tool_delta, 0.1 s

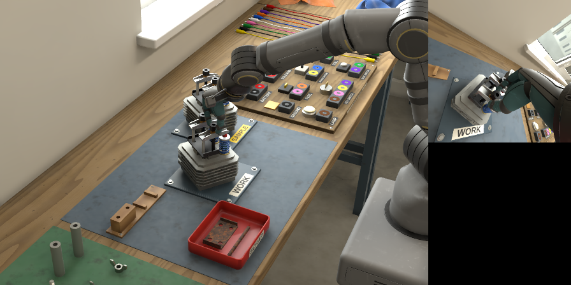R 12 732 1172, 0 100 -1, -49 1 87, 15, tips 12 20 104, 13 59 106, 6 37 58. Base. Camera 887, 1 55 83, 100 -2 0

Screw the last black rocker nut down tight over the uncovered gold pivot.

R500500500500500448500t500500500i500500500m500500502 B500500500
